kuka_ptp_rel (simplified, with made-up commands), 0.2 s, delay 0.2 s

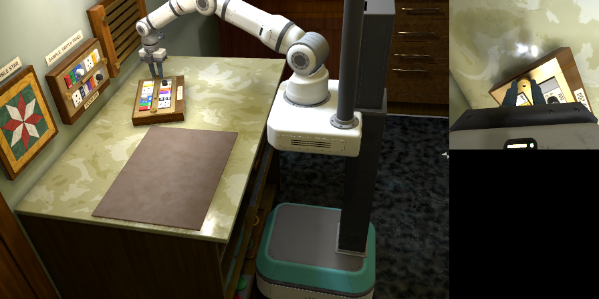R joints 18 64 56 -1 60 -102, 741 -223 69, 0 -1 -100, -99 11 0, 26. Torso joints 580. Base. Camera -88 1347 940, 27 -75 -60, -96 -26 -9

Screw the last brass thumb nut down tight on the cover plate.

PTP_REL {A1 0.04, A2 0.15, A3 -0.31, A4 0.16, A5 0.33, A6 25.36}
GRIP(0.1)
